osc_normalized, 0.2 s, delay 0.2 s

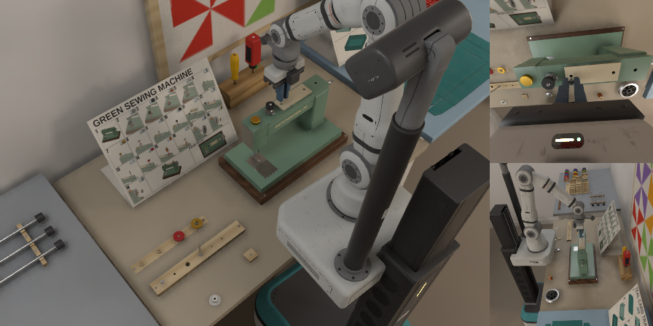R 401 -11 1055, -1 0 -100, 7 -100 0, 10. Base. Camera -357 694 2079, 49 -37 -79, -60 -80 0

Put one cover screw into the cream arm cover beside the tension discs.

[-0.002, -0.003, -0.025, 0.000, 0.000, 0.000, 1.00, 0.000, 0.000, 0.000]
